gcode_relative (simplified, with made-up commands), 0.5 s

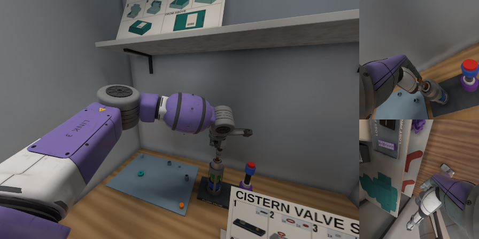R 140 -107 677, 11 99 -12, 17 -14 -97, 96, tips 15 -12 123, 21 106 124, 4 106 125, -13 107 122. L 619 171 1045, 0 0 -100, -93 -38 0, 1, tips 16 -36 124, 17 -59 125, 7 -45 63, -10 -43 56. Base. Head 35 20. Camera 158 53 1368, 77 54 -34, 57 -82 0

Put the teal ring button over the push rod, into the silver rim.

T2 G91 G1 X0.0 Y0.0 Z0.0 A0.0 B0.0 C0.0 S6.6
T2 M100 (thumb) -0.3 5.0 0.2
T2 M100 (index) -0.9 -3.9 0.1
T2 M100 (middle) 0.0 2.1 5.7
T2 M100 (ring) 0.0 1.7 5.1
